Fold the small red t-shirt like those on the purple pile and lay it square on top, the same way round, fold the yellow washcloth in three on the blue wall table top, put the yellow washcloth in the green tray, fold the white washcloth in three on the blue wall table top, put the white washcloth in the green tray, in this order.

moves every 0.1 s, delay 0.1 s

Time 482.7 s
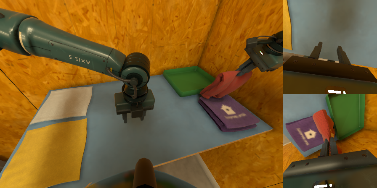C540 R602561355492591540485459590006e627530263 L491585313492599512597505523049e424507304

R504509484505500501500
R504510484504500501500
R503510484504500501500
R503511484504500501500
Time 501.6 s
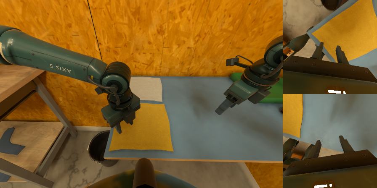C540 R571576318493599512585500552060e629537259 L483591308499600504571498571042e413510302

R472511491500480500500 L493506496498485497500e489502496
R471512491500480500496 L492506496499485497500e488503495
R470512491500480500500e492499517 L492506497499485497500e487503495
R470512491500480501496 L493506496498485496496e488503495
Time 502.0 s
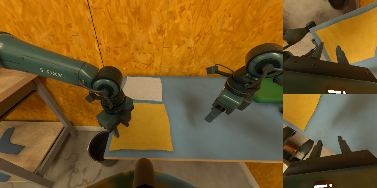C540 R559581314490599509567500574051e626537265 L480593306503600502554497584042e409511300

R470512491500481501500 L493506496498485497500e488505496
R469514490500481500496 L492506496498485497500e488504495
R468514490500480500500 L492506497498486497500
R467515490500480500495 L492506497499485497500
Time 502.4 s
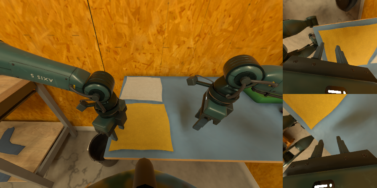C540 R547586310488599506544500590043e622538273 L477596305507600500534498594038e404513298

R465518489499480500500 L493506496499485497500
R464520489499481500497 L493506496498485497497
R467519490500483501500 L493506497498487497500
R471517491500486501500 L494504497499490498500
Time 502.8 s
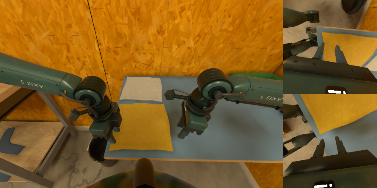C540 R532594305487599502516500599035e614541285 L474599303512599500513499599035e399515296

R478513493500490500500 L496503498499492498500
R484510495500493500500 L498502499499494499500
R492506497500496500500
L500500499
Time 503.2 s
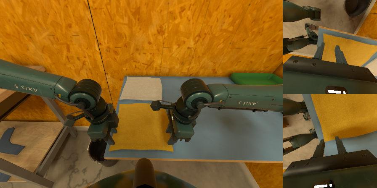C540 R523599303486599500503500600035e606545292 L472600303514599500502500600035e395517294

hold
L499500500
R500500500 L499501500
R500505499 L500506500
